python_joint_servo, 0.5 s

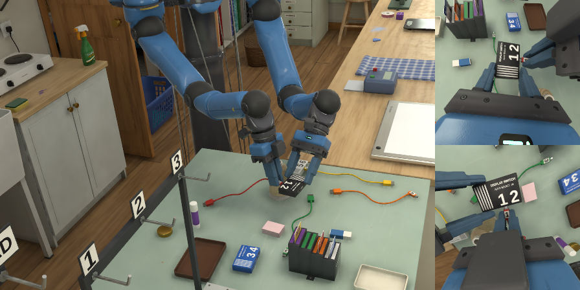R joints -18 61 50 3 -97 -18, 741 15 114, 22 13 -97, 61 -80 3, 10. L joints -2 44 74 33 -86 137, 755 76 118, 44 -56 -70, -79 -62 0, 50. Torso joints 606. Base. Camera 1882 -352 916, -86 16 -49, 24 97 -9
right.servo_j([-0.317, 1.070, 0.878, 0.058, -1.697, -0.322])
right.gripper.move(0.010)
left.servo_j([-0.028, 0.774, 1.295, 0.577, -1.508, 2.394])
left.gripper.move(0.050)
torso.move(0.606)
base.move(0.000, 0.000, 0.000)

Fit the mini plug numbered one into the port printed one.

right.servo_j([-0.319, 1.064, 0.886, 0.058, -1.700, -0.320])
right.gripper.move(0.000)
left.servo_j([-0.029, 0.784, 1.280, 0.575, -1.513, 2.385])
left.gripper.move(0.039)
